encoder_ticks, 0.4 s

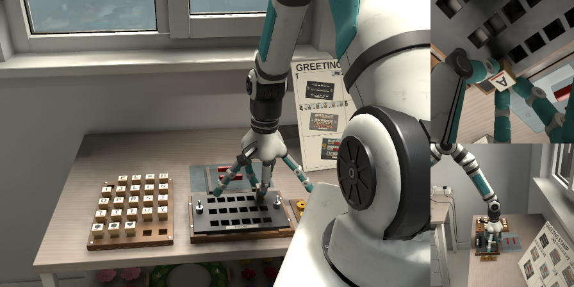R joints 57 42 109 0 29 5, 328 -415 795, 0 0 -100, 46 -89 0, 23, tips 0 -19 147, 107 -35 135, 11 16 147, -11 16 147, -106 -34 135. Torso joints 682. Base. Camera 100 367 1350, 35 -80 -48, -92 -40 -1
2699,2530,3290,2048,2374,2109,23,0,-19,147,107,-35,135,11,16,147,-11,16,147,-106,-34,135,682,0,0,2048

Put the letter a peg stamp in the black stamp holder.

2699,2555,3285,2048,2349,2091,8,0,-16,145,106,-34,134,11,14,146,-11,13,146,-106,-34,134,682,0,0,2048
